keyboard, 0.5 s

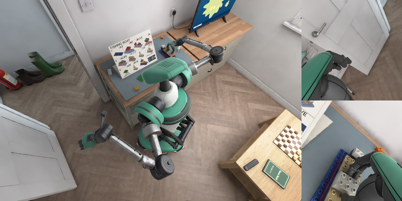R 240 971 1081, 0 100 0, -62 0 78, 36, tips 15 19 123, 23 70 125, 6 70 123, -11 43 57, -22 42 51. L -281 789 152, 0 100 -1, 100 0 9, 96, tips 15 12 123, 21 -106 124, 4 -106 125, -13 -107 122, -28 -104 102. Base. Camera 1054, 4 88 46, 100 -4 0

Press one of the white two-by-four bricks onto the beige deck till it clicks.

R> r28 s1 x1 thumb 0 2 1 index 0 2 1 middle 0 2 2 ring 0 -3 7 little 0 -2 7
